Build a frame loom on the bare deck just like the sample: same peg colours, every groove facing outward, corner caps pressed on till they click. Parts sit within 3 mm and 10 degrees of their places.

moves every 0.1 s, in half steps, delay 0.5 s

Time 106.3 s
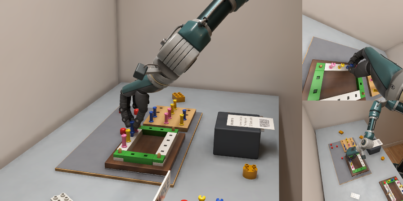C519 R489591472493600502425493565001t515539624i524556625m506553625r490542560l479541554e570496490

hold
hold
Rr500500501
Rt501501500i500499500
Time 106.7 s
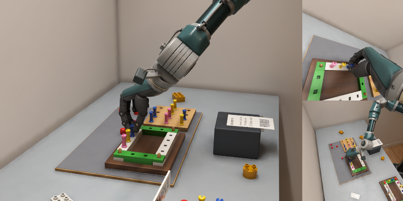C519 R489593472493600502424493565001t515539624i524556625m506553624r490542560l479541554e569497490

Rt500499500i500501500r500500499
Ri500501500m500501500r500500499
Rt500498500i500502500m500502500
Rt500497500i500502500m500503500
Rt500495500i500504500m500506500
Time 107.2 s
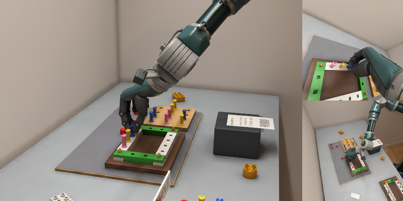C519 R489593472493600502424493565001t515539624i524557625m506553625r490542560l479541554e569497490

Rt500494501i500504500m500508501r500500502l500500502
Rt500495500r500500503
Rr500501503
Rt501499500r500500502l500500502
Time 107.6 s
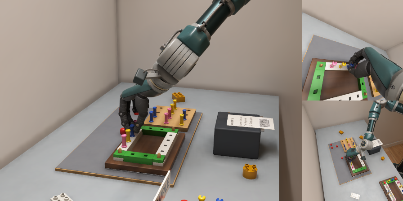C519 R489593472493600502424493565004t514537624i524559625m506554624r490542560l479541554e569497490

Rr500500502
Rm500501500
R499492498r500499501l500499501
R499484498r500499501
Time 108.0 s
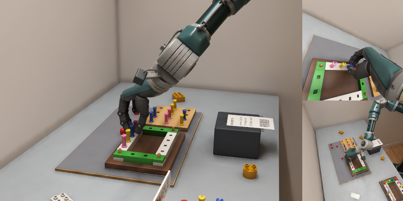C519 R489593472493600502424493565017t514531624i524563625m506563625r490542563l479541556e569497490

R501472502500502500500
R506464508500506500500r500499501l501500501
R517470530498524501500
R528486558497544499500l500499501
R541496587495564498500
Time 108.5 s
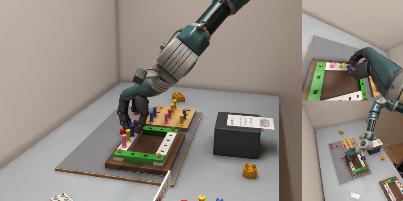C519 R488593472493600502424493565018t515531624i524563625m506563625r490541564l478540558e569497490

R551500607495580498500
R557498615495588498500
R557498617497590497500
R558498619496590495500
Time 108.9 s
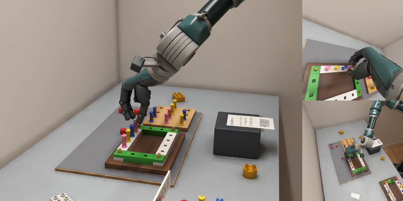C519 R490587476493600502432494573018t515531624i524563625m506564625r490540566l479540559e571494490

R558498619498590494500
R556498618498588494500e486530504
R555500611498586496500
R546502594498572496500
